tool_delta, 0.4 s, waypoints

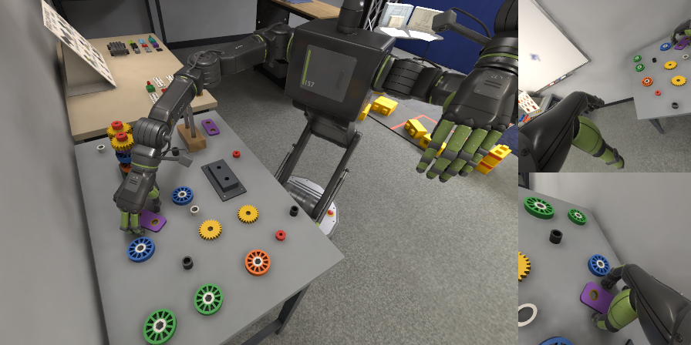R -248 551 354, 0 100 -1, -36 -1 -93, 55, tips 15 11 124, 23 81 125, 6 82 125, -10 40 66, -22 39 60. L 325 257 330, 0 100 0, 57 0 82, 96, tips 15 12 123, 21 -106 124, 4 -106 125, -13 -107 122, -28 -104 102. Base. Camera 565, 5 71 70, 100 -7 0

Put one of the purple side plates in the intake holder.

R499500503501500500501t500500500i500500500m500500500r500500499l500500500
